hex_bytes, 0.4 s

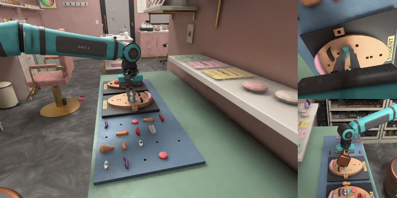R -88 353 741, 0 100 0, -98 0 -21, 14. Camera 418, 0 43 90, 100 1 0

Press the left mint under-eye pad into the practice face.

8047FA8B7800800800FF5
